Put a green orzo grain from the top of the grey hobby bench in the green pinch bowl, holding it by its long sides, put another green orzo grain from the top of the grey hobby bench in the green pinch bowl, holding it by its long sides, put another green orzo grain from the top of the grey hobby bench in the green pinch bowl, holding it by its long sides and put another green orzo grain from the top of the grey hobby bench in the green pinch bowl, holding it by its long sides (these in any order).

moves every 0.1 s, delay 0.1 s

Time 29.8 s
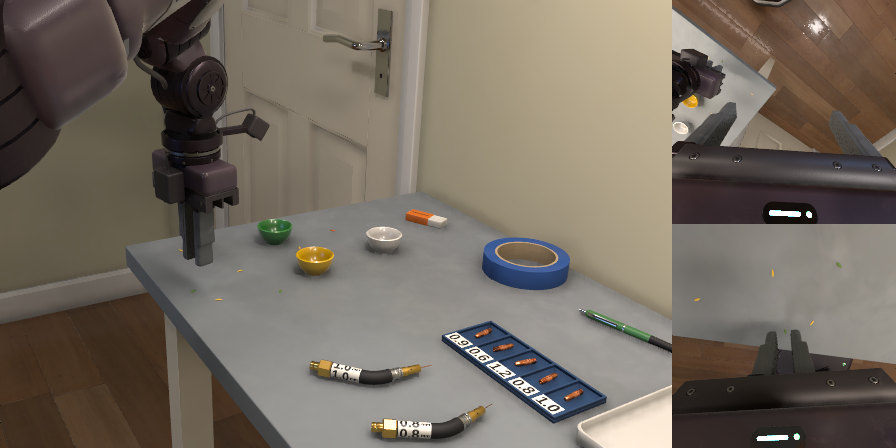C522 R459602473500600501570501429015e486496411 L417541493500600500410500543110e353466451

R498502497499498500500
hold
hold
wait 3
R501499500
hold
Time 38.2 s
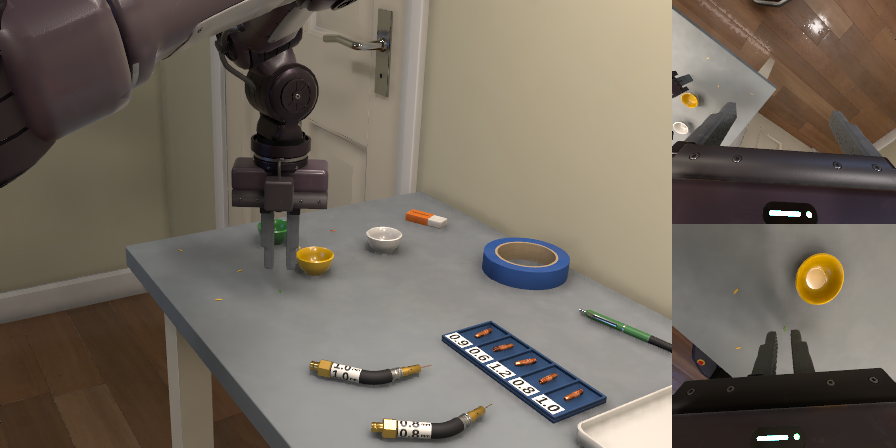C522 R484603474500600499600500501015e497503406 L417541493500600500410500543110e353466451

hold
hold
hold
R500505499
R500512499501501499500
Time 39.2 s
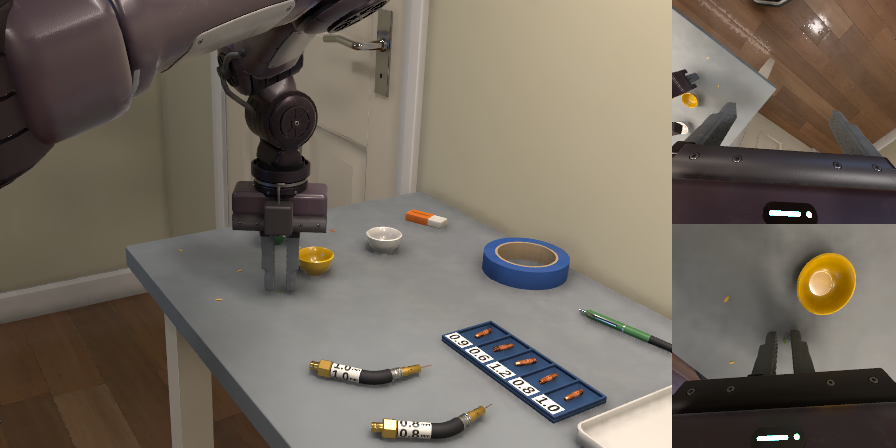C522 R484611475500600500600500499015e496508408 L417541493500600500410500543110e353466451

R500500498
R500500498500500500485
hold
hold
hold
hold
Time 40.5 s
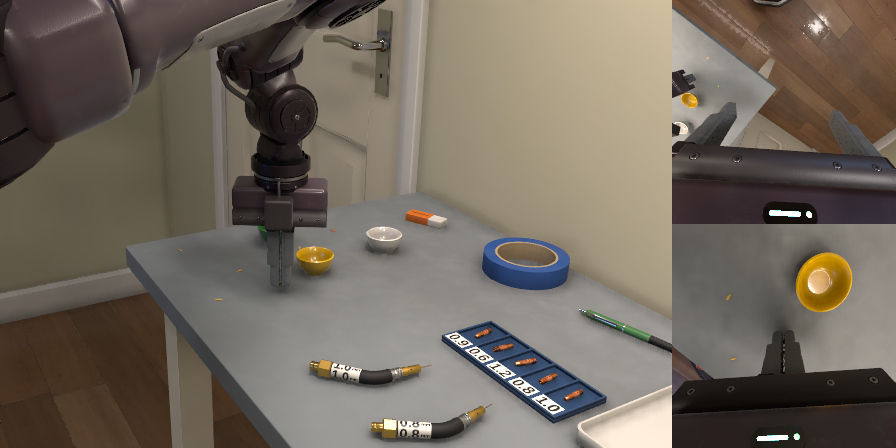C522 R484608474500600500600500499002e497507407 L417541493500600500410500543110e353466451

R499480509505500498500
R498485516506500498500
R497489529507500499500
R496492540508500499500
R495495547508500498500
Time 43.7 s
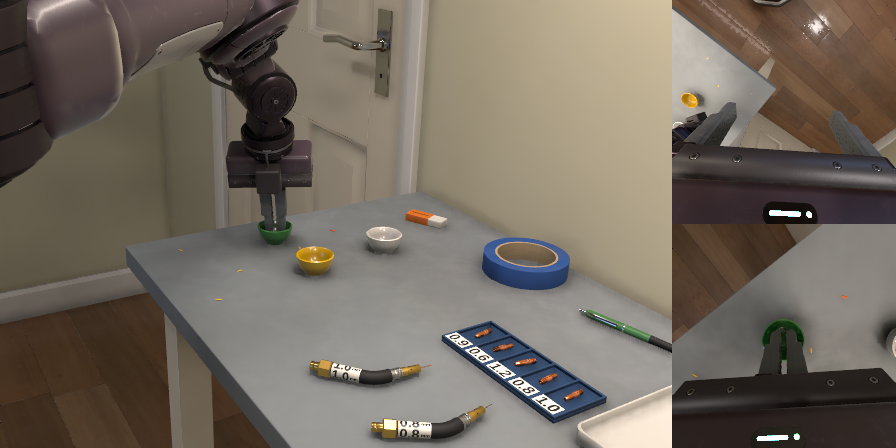C522 R480606513505596526600495498005e476516421 L417541493500600500410500543110e353466451

hold
hold
hold
hold
hold
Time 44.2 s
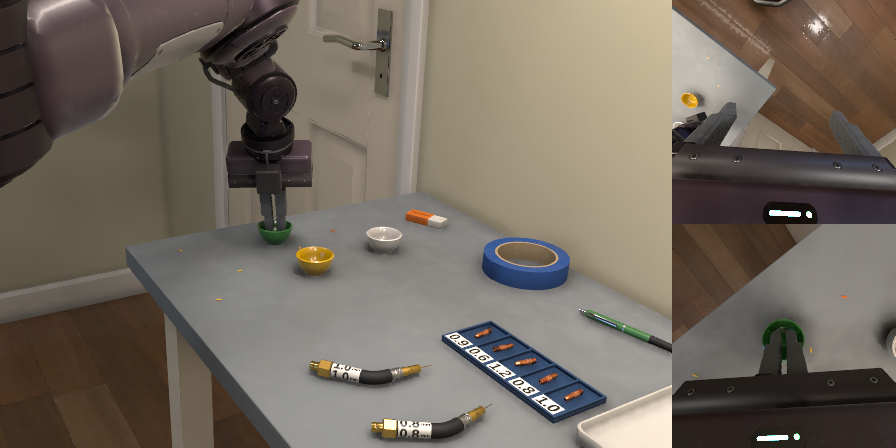C522 R480606513505596526600495498005e476516421 L417541493500600500410500543110e353466451

hold
R499490498
R499480497500500500540
R499471494500500500540
R498466489500500500540
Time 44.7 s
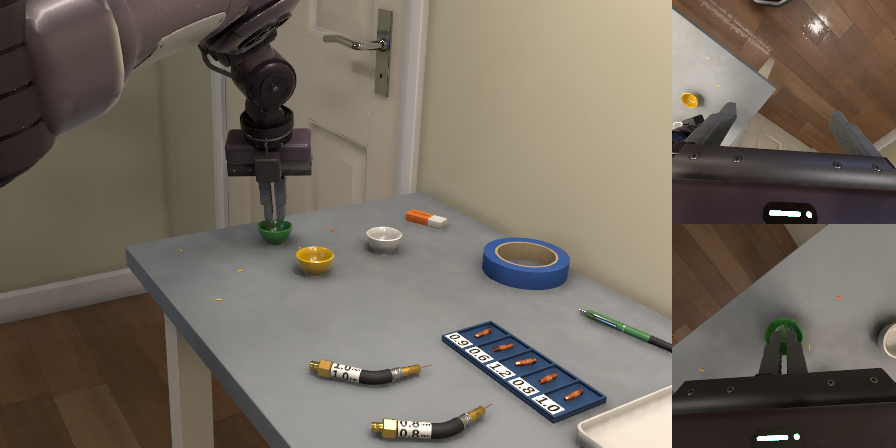C522 R480601513505596526600495499006e477514421 L417541494500600500410500543110e353466451

R495461480500500500540
R494460471500500500540
R493465466500500500540
R492473464499500500540
R493482470499500500540
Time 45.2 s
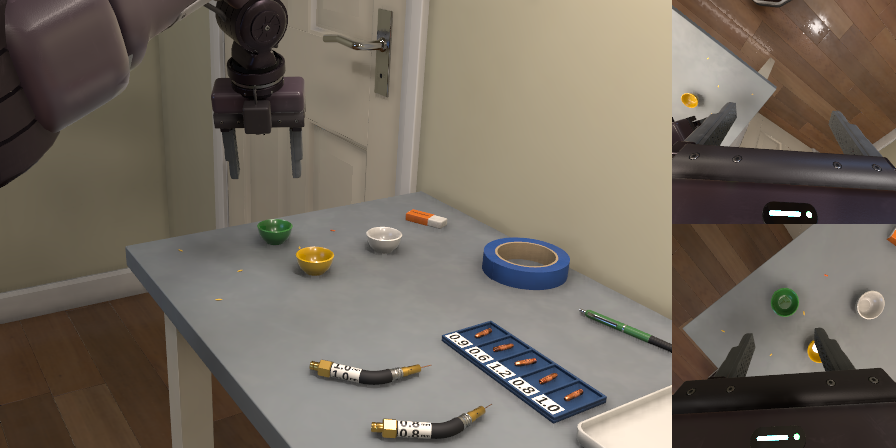C522 R477581499505596527600495499077e489498411 L417541493500600500410500543110e353466451

R495490480
R497496489
hold
hold
hold
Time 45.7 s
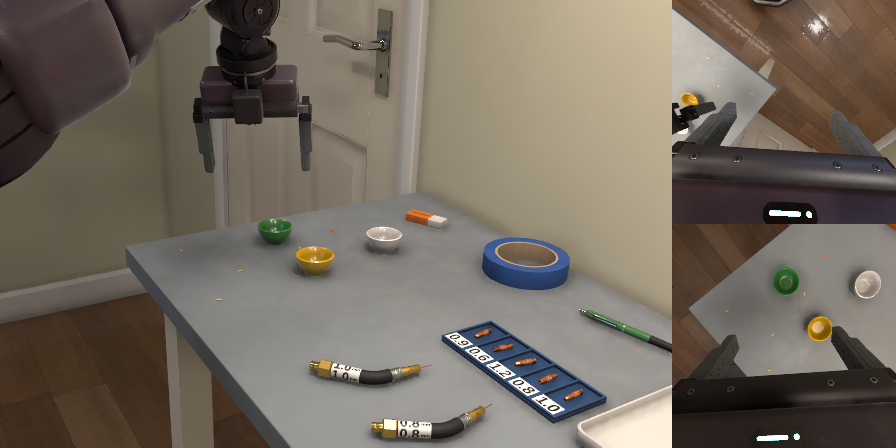C522 R476577492505596526600495499110e495494404 L417541493500600500410500543110e353466451

hold
hold
hold
R499499500
hold
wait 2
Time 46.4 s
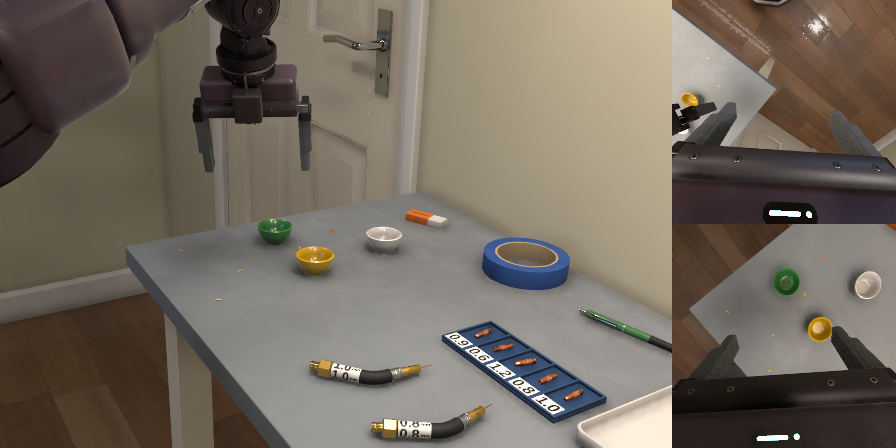C522 R476577493505596526600495499110e494494405 L417541493500600500410500543110e353466451

hold
hold
hold
hold
hold
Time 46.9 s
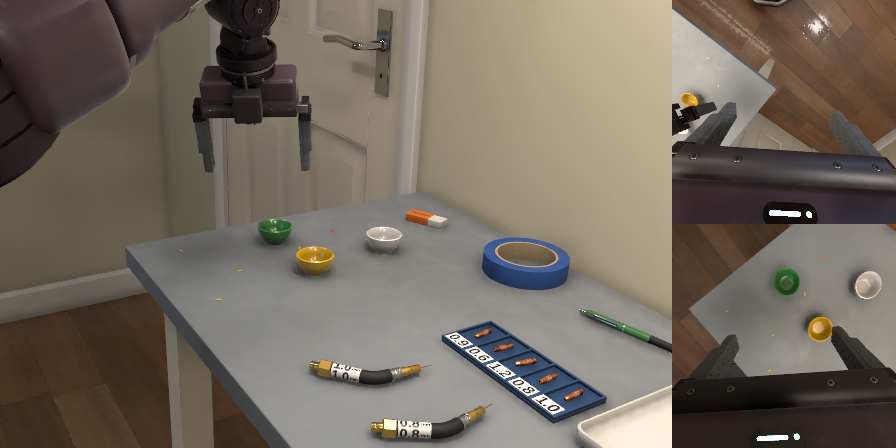C522 R476577492505596526600495499110e494494405 L417541493500600500410500543110e353466451

hold
hold
hold
hold
hold
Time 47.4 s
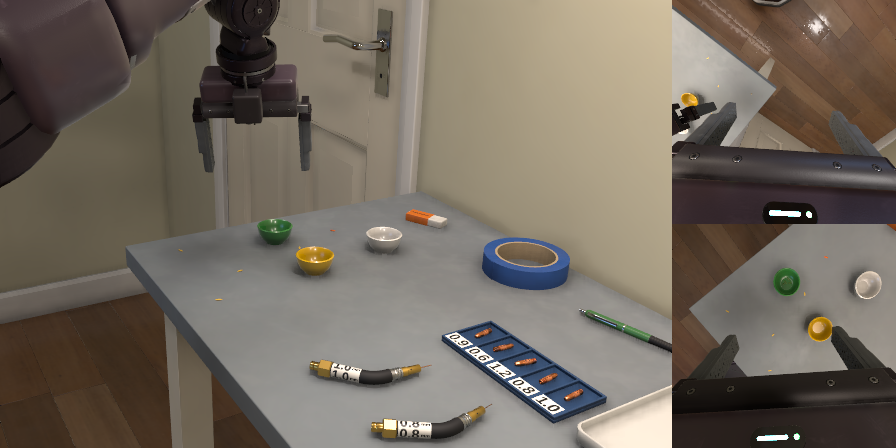C522 R476577493505596526600495499110e494494405 L417541493500600500410500543110e353466451

done
